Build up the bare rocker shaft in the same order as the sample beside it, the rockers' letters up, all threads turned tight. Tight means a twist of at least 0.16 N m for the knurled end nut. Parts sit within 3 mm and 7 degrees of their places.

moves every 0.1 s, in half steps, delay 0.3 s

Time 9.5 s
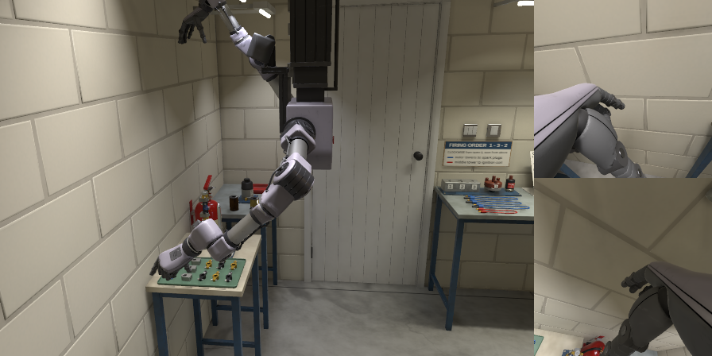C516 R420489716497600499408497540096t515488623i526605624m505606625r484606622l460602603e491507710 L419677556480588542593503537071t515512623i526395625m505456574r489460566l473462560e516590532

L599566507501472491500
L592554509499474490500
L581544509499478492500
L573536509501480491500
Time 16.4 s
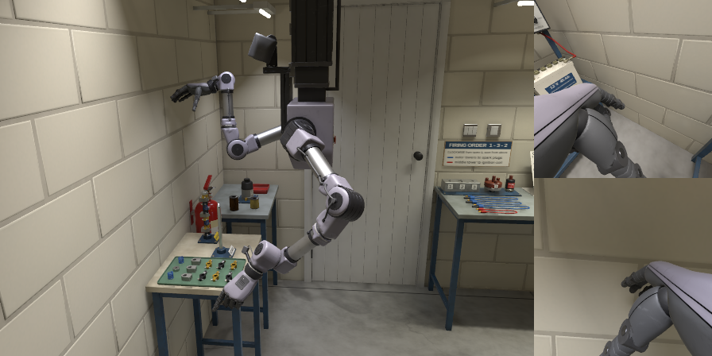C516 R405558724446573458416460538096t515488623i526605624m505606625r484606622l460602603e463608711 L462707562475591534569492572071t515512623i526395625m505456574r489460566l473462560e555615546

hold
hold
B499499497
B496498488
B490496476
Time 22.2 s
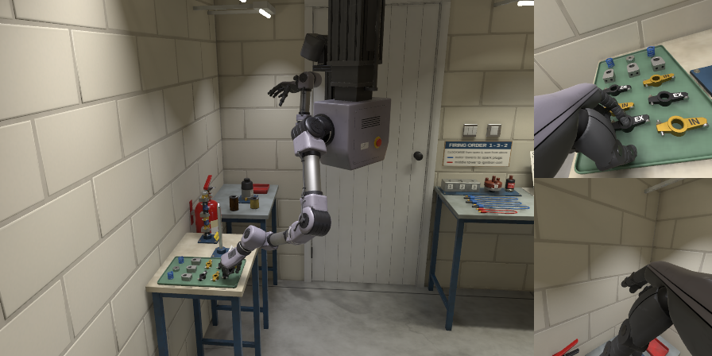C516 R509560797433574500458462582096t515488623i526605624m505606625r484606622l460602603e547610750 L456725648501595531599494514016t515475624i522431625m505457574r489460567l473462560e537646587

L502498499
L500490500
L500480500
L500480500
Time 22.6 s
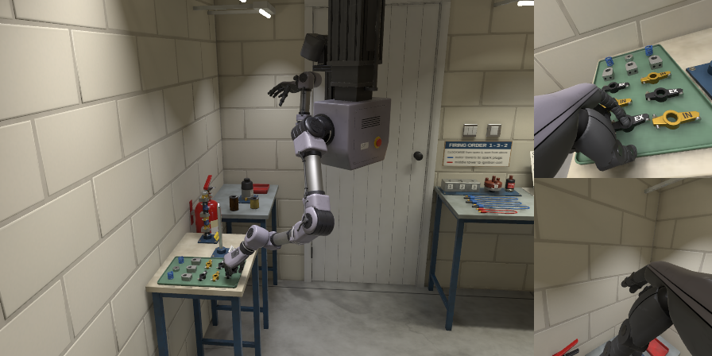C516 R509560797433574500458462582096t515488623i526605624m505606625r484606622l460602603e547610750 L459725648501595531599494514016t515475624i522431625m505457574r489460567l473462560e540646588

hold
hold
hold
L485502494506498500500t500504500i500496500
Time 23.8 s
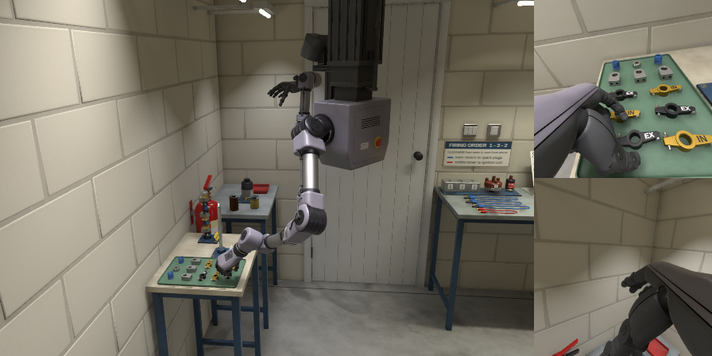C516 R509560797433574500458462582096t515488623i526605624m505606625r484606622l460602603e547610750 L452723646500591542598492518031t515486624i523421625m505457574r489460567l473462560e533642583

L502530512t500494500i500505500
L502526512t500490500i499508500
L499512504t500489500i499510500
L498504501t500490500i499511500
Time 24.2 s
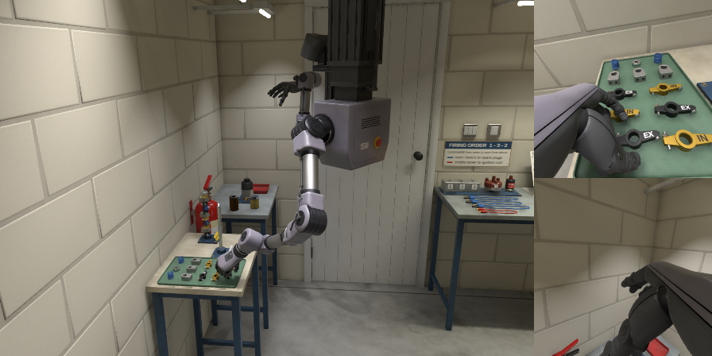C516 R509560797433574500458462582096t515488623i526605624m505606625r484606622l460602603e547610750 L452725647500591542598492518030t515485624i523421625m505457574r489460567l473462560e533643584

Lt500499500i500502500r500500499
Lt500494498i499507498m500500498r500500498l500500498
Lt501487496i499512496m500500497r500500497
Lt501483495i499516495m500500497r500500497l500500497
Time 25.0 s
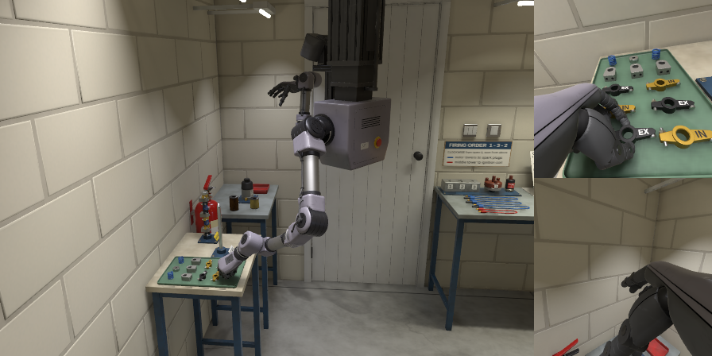C516 R509560797433574500458462582096t515488623i526605624m505606625r484606622l460602603e547610750 L453728648500591542598492518010t514471623i522435625m505456571r489460563l473462557e535646588

L501450502
L496434508t504486496m500500497r500499497l500499498
L492416515
L485410532502504499500m500500497l500499498
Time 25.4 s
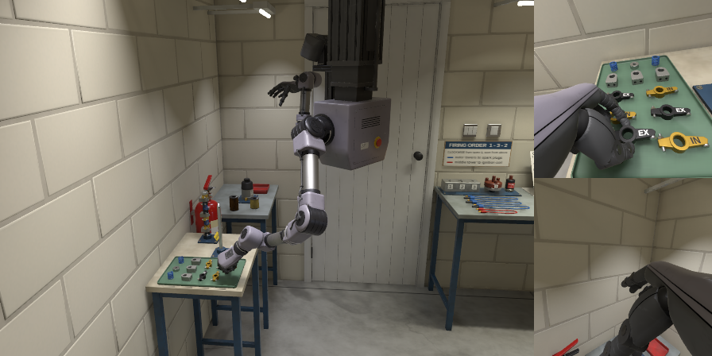C516 R509560797433574500458462582096t515488623i526605624m505606625r484606622l460602603e547610750 L453720648500591542598492518010t514471623i522435625m505456567r489460559l473462555e533641582

L482410548502506499500r500499499l500499498
L479414558500506500500
L478416560500506500500m500499499r500499499
L476414561500506500500r500499499l500499499
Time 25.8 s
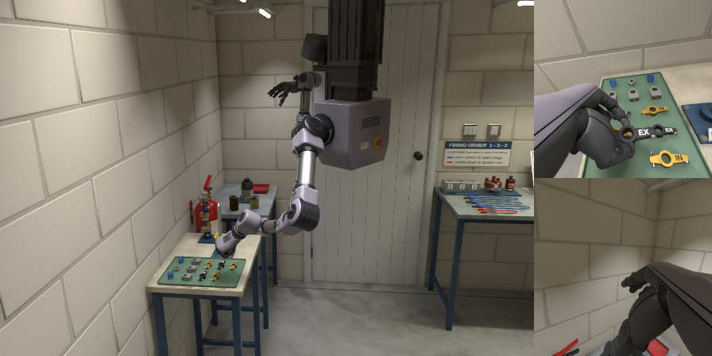C516 R509560797433574500458462582096t515488623i526605624m505606625r484606622l460602603e547610750 L451704653501591542598492516010t514471623i522435625m505456564r488459557l473461553e526635576

L476414561500506500500
L478418560500506500500
L478418562500506500500
L475418565500506500500
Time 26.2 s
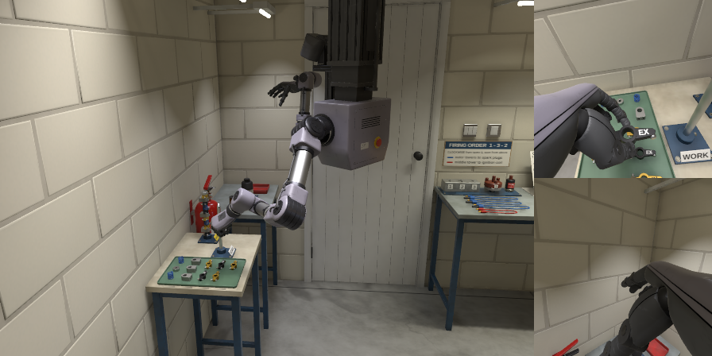C516 R509560797433574500458462582096t515488623i526605624m505606625r484606622l460602603e547610750 L446685666502591542599492512010t514471623i522435625m505455563r488457556l472460551e515633578

L473426570500506500500
L469442578501506502500
L468462582
L475480571500502500500
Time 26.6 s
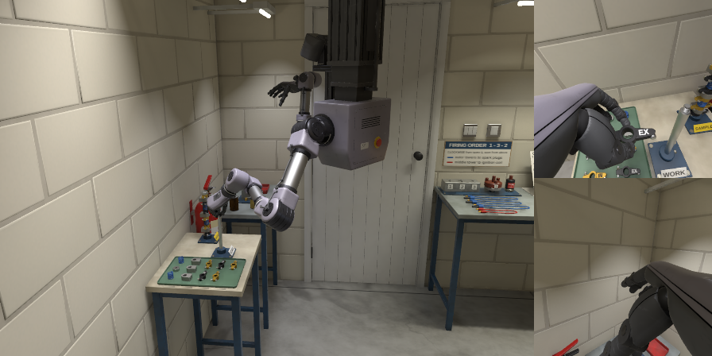C516 R509560797433574500458462582096t515488623i526605624m505606625r484606622l460602603e547610750 L441668679504591542599492508010t514471623i522435625m505455563r488457556l472460551e505639588

L484494552500502500500
L490502527
hold
hold
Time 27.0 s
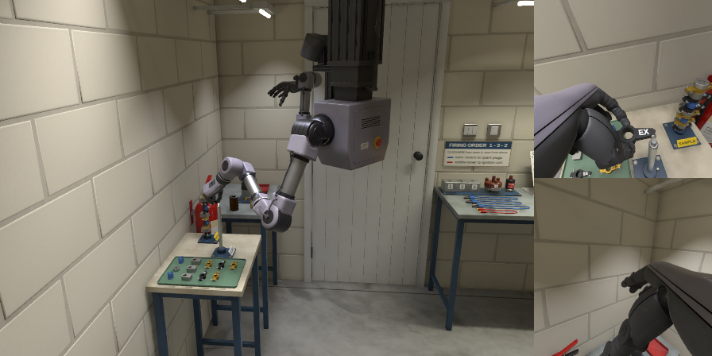C516 R509560797433574500458462582096t515488623i526605624m505606625r484606622l460602603e547610750 L435661695505591542600492505010t514471623i522435625m505455563r488457556l472460551e504654617

hold
L511502513500496500500
L521504525500492500500t505486496
L525506532500490500500
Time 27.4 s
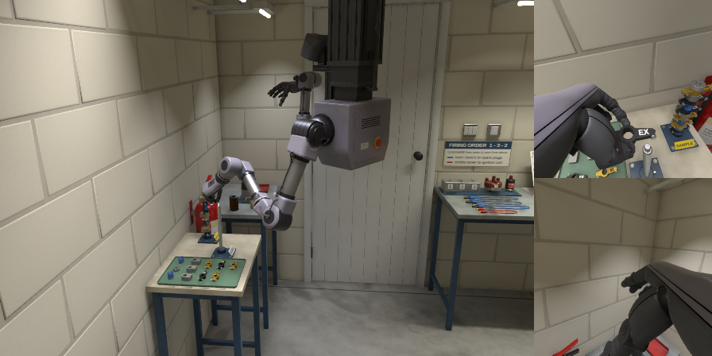C516 R509560797433574500458462582096t515488623i526605624m505606625r484606622l460602603e547610750 L435661697505591542600492505010t514471623i522435625m505455563r488457556l472460551e505656624

L521508525500492500500
L511514513
L504522505500498500500
L500526500t502485496
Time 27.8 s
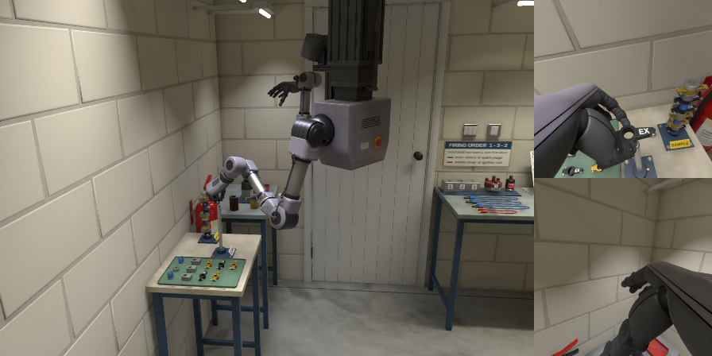C516 R509560797433574500458462582096t515488623i526605624m505606625r484606622l460602603e547610750 L438662701503591542599492510011t516471624i522435625m505455563r488457556l472460551e512660634

L500532500
L499550498
L499568498
L500582500
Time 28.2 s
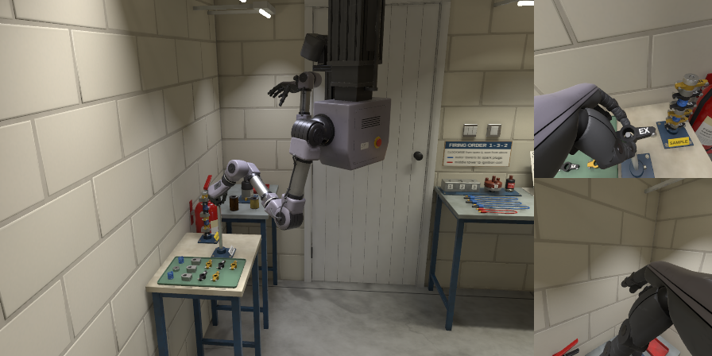C516 R509560797433574500458462582096t515488623i526605624m505606625r484606622l460602603e547610750 L439667703502591542599492512011t516471624i522435625m505455563r488457556l472460551e517661638

L500590500
L500598500
L500600500
L500598500
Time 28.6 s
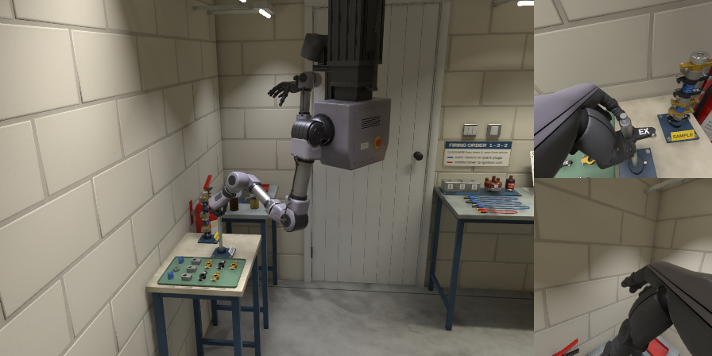C516 R509560797433574500458462582096t515488623i526605624m505606625r484606622l460602603e547610750 L439685703503591542599492512010t515471624i522435625m505455563r488457556l472460551e523662634

L500596500
L500592500
L500584500
L500564500
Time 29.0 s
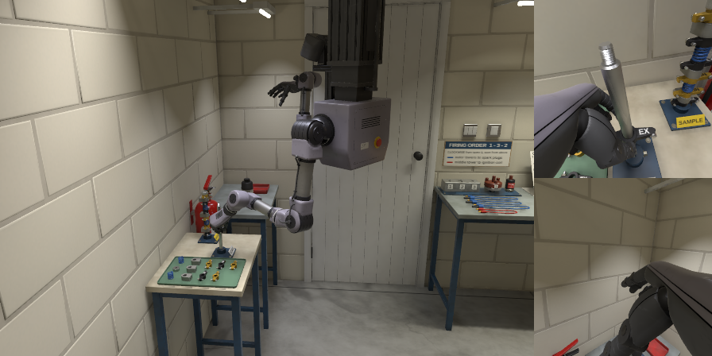C516 R509560797433574500458462582096t515488623i526605624m505606625r484606622l460602603e547610750 L439703703503591542599492512010t515471624i522435625m505455563r488457556l472460551e527663634

L500542500
L500520500
hold
hold
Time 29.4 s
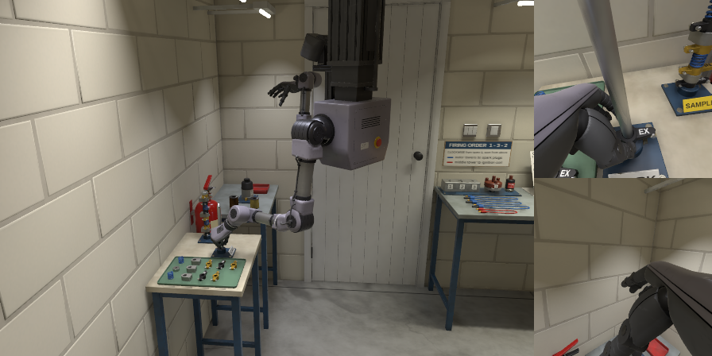C516 R509560797433574500458462582096t515488623i526605624m505606625r484606622l460602603e547610750 L439719703503591542599492512010t515471624i522435625m505455563r488457556l472460551e527663636

hold
L500502500t501493498i499507498
L500504500t500501500i500501500
Li500499500
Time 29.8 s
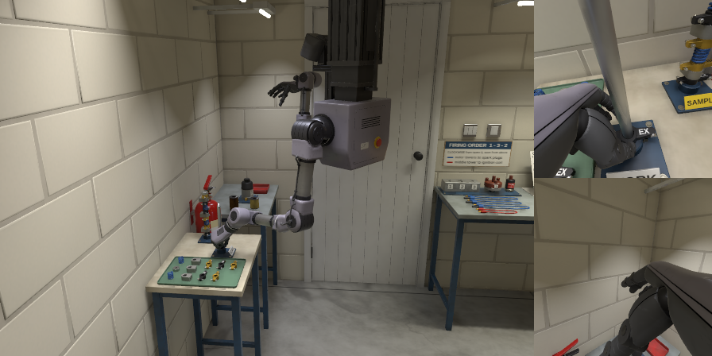C516 R509560797433574500458462582096t515488623i526605624m505606625r484606622l460602603e547610750 L439721703502591542599492512010t515471624i522435625m505455563r488457556l472460551e527663636

hold
Lt501500500i500499500
Lt500501500i500499500
L499500498t500505500i500495500m500500501
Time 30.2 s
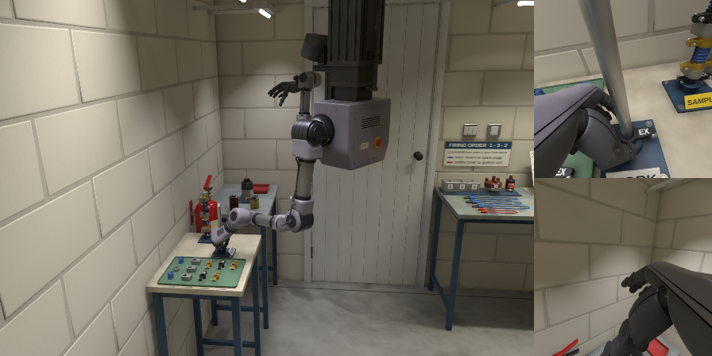C516 R509560797433574500458462582096t515488623i526605624m505606625r484606622l460602603e547610750 L439721703502591542599492512013t515473624i522434625m505455563r488457556l472460551e527663636

L499498492t500511500i501491500m500501505r500502505l500501504
L496492476500498500500t500513500i501488500m500502507r500503506l501503505
L492488456500494500500m500501507r500502508l501502506
L484490440500484500500m500500506r500501506l500501504
L478494434503472501500i500499501r500500504l500500503
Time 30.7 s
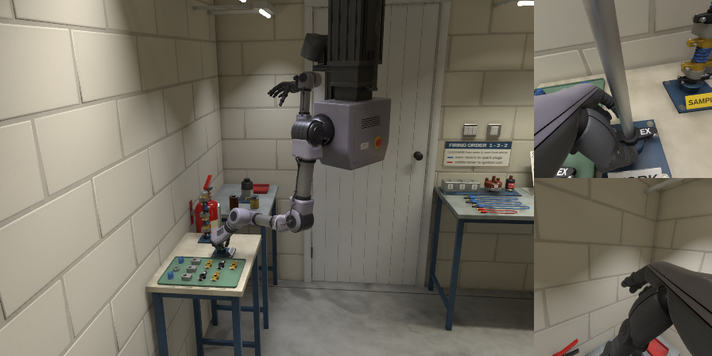C516 R509560797433574500458462582096t515488623i526605624m505606625r484606622l460602603e547610750 L439721702502591542599492512023t515480624i523426625m505456566r488459558l472461553e527663636

L473498433503458501500l500500502
L472502434503450501500m500500501
L467504433503446501500l500500501
L466506429503446501500
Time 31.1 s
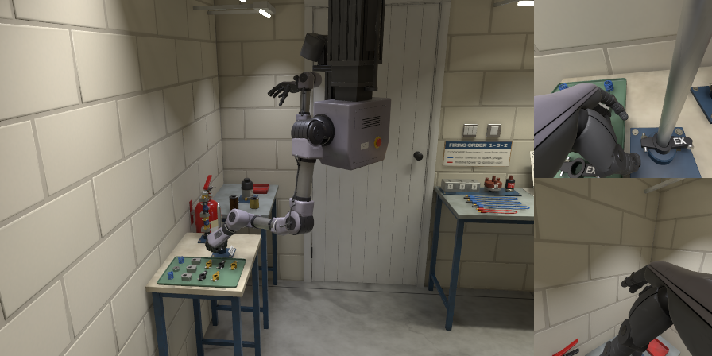C516 R509560797433574500458462582096t515488623i526605624m505606625r484606622l460602603e547610750 L435719687494590543595492531034t515487624i523420626m505457573r489460565l473462559e526662626

L464504430503444501500
L465504434501446502500i500499500
L466504437501446502500
L469504439501446502500
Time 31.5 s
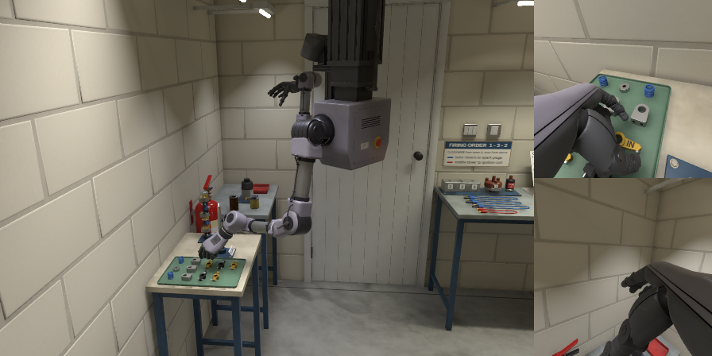C516 R509560797433574500458462582096t515488623i526605624m505606625r484606622l460602603e547610750 L427720672477589539575491565034t515487624i523420626m505457574r489460566l473462559e523661623

L467504439501444502500
L467504439501444502500
L468504443501446502500
L468504443501448502500
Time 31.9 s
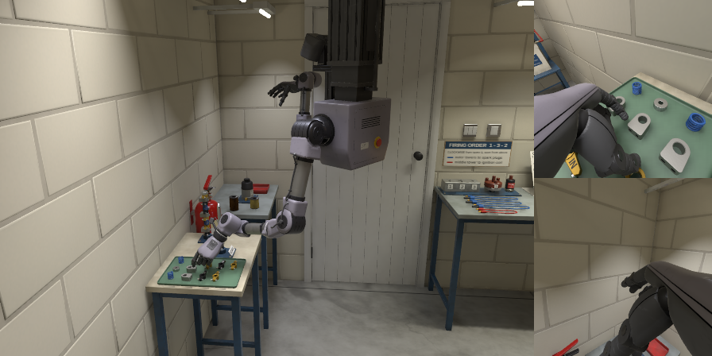C516 R509560797433574500458462582096t515488623i526605624m505606625r484606622l460602603e547610750 L420721660464588529549491587034t515487624i524419626m505457574r489460566l473462560e518660624

L472502454501458502500
L480502466500468500500
L490502482498482501500
hold
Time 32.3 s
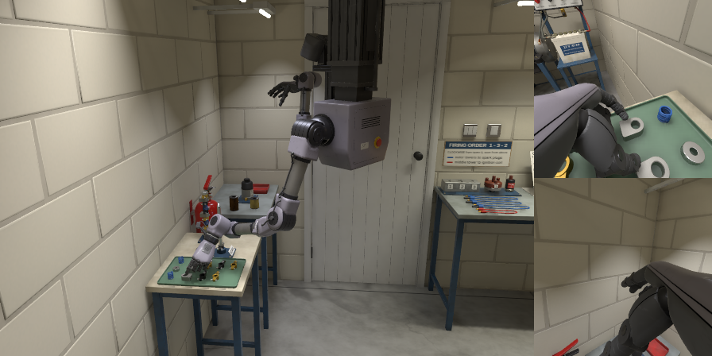C516 R509560797433574500458462582096t515488623i526605624m505606625r484606622l460602603e547610750 L413722648454587515513490599034t515487624i524419626m505457574r489460566l473462560e509658627

hold
hold
L492518503t500498501i500502500
L487534504t500495501i500505500
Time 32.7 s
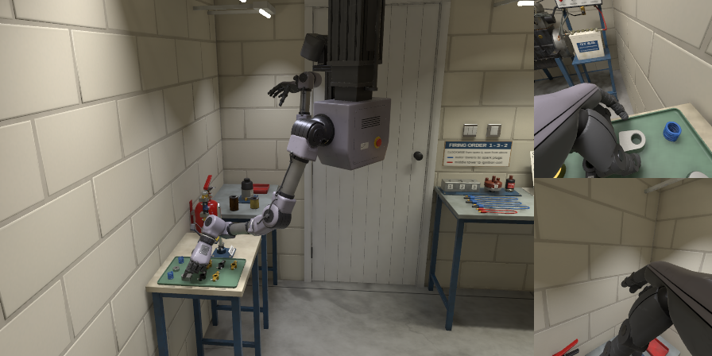C516 R509560797433574500458462582096t515488623i526605624m505606625r484606622l460602603e547610750 L411722644452587509502491600034t515487624i524419626m505457574r489460566l473462560e505657630

L489528506t500491500i499509499
L494514502t500489500i499510500
Lt500489500i499511500
L500502500t500499500i500503500
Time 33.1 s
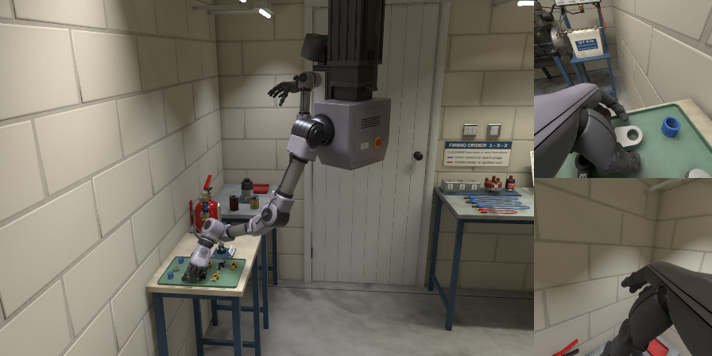C516 R509560797433574500458462582096t515488623i526605624m505606625r484606622l460602603e547610750 L409726645452587509502491600029t515484625i523422626m505457574r489460566l473462560e503657633

Lt500493498i499509498m500500498r500500499l500500498
Lt501486496i499515495m500500497r500500497
Lt502482496i499517495m500500497l500500497
L500496500t502484496m500500497r500500497
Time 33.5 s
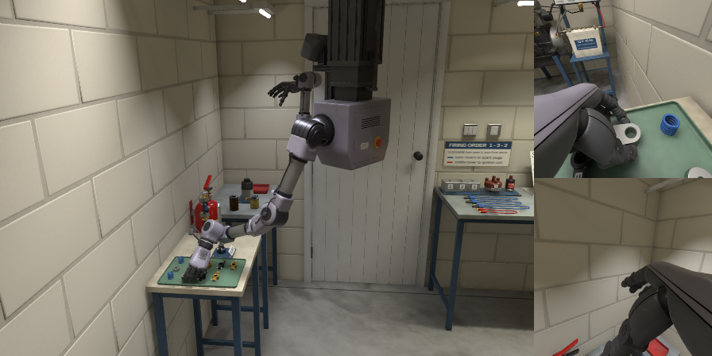C516 R509560797433574500458462582096t515488623i526605624m505606625r484606622l460602603e547610750 L409728645452587509502491600015t515475624i522433625m505457573r489460565l473462559e502656635

L500478500502508499500m500500497r500500497l500500498
L501458502502518499500i499516495m500500497l500500498
L503446509500530500500t504485496m500500497r500500497l500500498
L507444521500542500500
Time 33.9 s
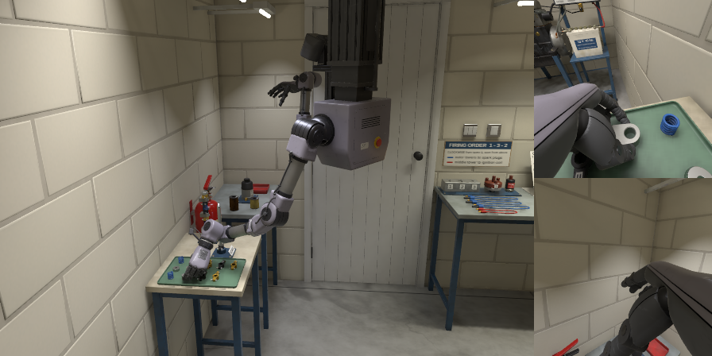C516 R509560797433574500458462582096t515488623i526605624m505606625r484606622l460602603e547610750 L409727645452587509502491600012t514473624i522434625m505457570r489460562l473462556e502656635

L509446528500552500500m500500497r500499497l500499498
L509450528500558500500
L509452535500562500500
L509452541500564500500t503484496m500499498r500499499l500499498
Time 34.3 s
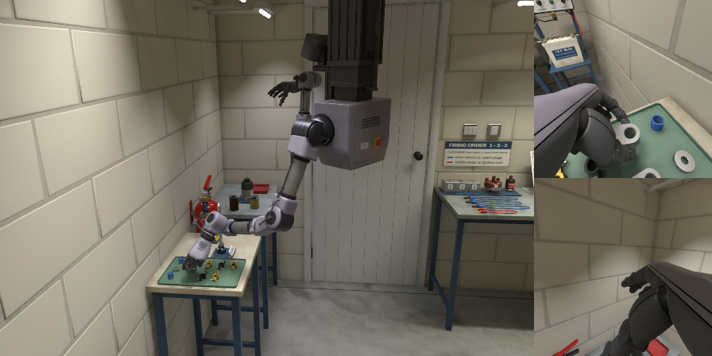C516 R509560797433574500458462582096t515488623i526605624m505606625r484606622l460602603e547610750 L410716648456587521527491596012t514473624i522434625m505457567r489460559l473462554e507657624

L510452543500562500500
L509450541500562500500
L509450541502562499500m500499499r500499499l500499499
L508450544502564499500
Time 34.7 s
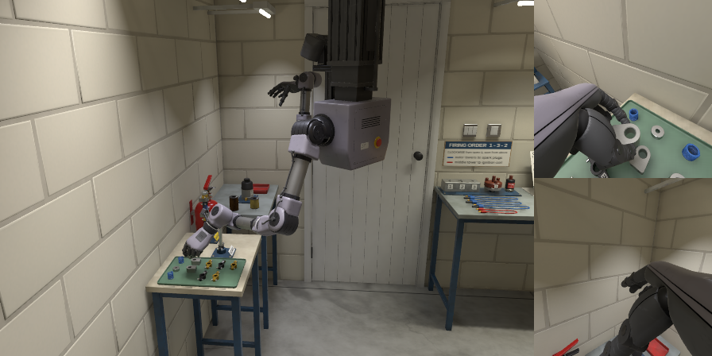C516 R509560797433574500458462582096t515488623i526605624m505606625r484606622l460602603e547610750 L413705657470588537566491574013t514473624i522434625m505456564r488459557l473461552e510654610

L507450546502562499500
L507450546500562500500
L508448548500562500500
L507452546501562497500
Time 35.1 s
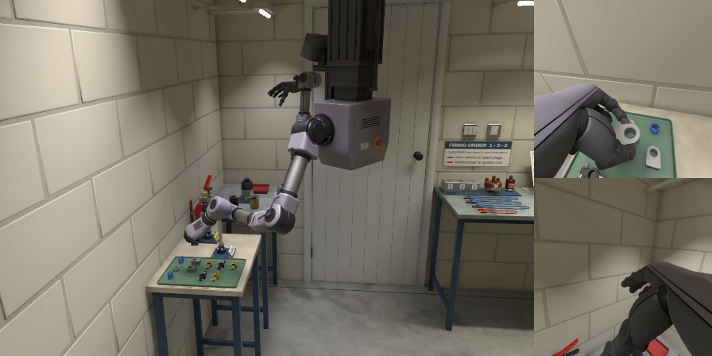C516 R509560797433574500458462582096t515488623i526605624m505606625r484606622l460602603e547610750 L416695666489588547592491538013t514473624i522434625m505455563r488457556l472460551e507647599

L508450548501562497500
L506448549500562500500
L506450551500562500500
L506450551501562497500
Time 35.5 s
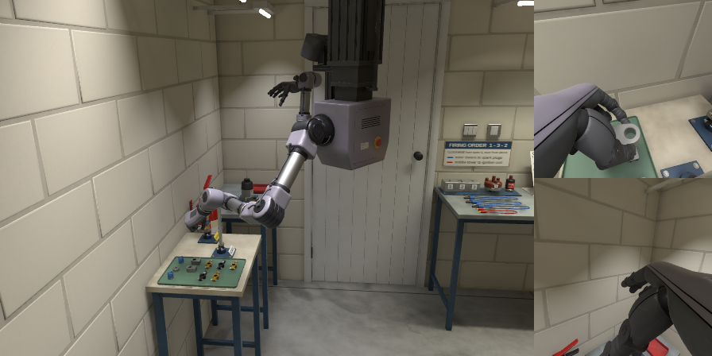C516 R509560797433574500458462582096t515488623i526605624m505606625r484606622l460602603e547610750 L419683678514588546599491487013t514473624i522434625m505455563r488457556l472460551e494635592

L506450551501562497500
L508452550500562500500
L510456549500562500500
L511460547500562500500
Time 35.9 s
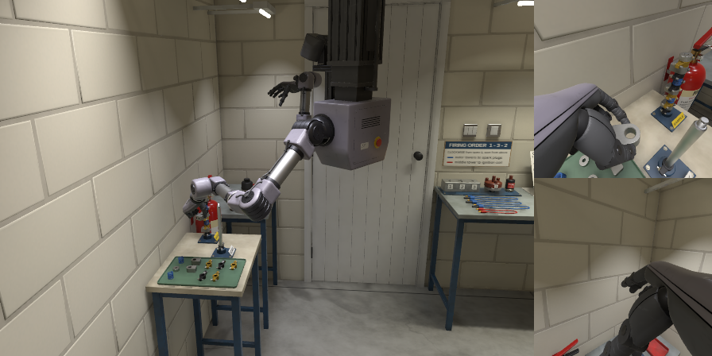C516 R509560797433574500458462582096t515488623i526605624m505606625r484606622l460602603e547610750 L421674687531588537586491450013t514473624i522434625m505455563r488457556l472460551e486631595

L513464546500562500500
L517468545500560500500
L521476544499556498500
L527482542499554498500
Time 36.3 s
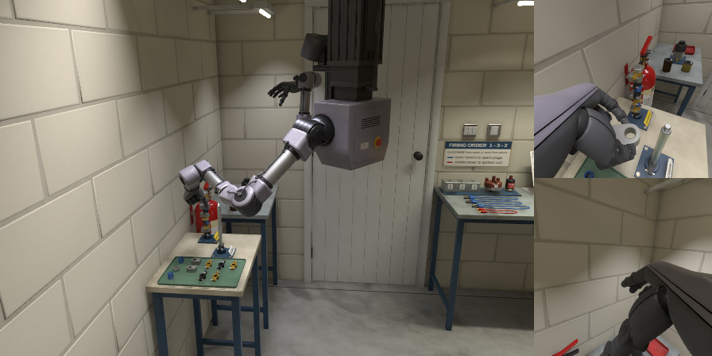C516 R509560797433574500458462582096t515488623i526605624m505606625r484606622l460602603e547610750 L424665696544588520555491417013t514473624i522434625m505455563r488457556l472460551e477633610

L526492534500546500500
L521500525500538500500t505484496
L512502511498522501500
hold
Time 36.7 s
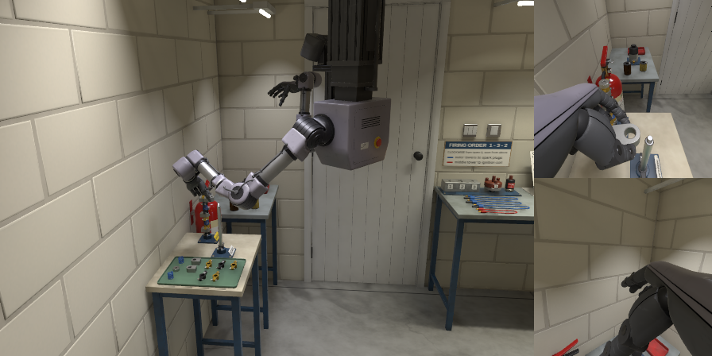C516 R509560797433574500458462582096t515488623i526605624m505606625r484606622l460602603e547610750 L430660705549587501518491402013t514473624i522434625m505455563r488457556l472460551e473635632

hold
hold
hold
Lt502484496
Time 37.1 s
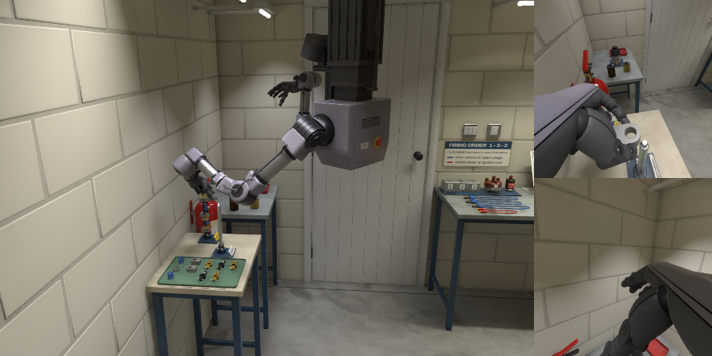C516 R509560797433574500458462582096t515488623i526605624m505606625r484606622l460602603e547610750 L432661707548588494504491401014t516474624i522434625m505455563r488457556l472460551e472635641

L497502499
hold
hold
hold
L515504495503500503500
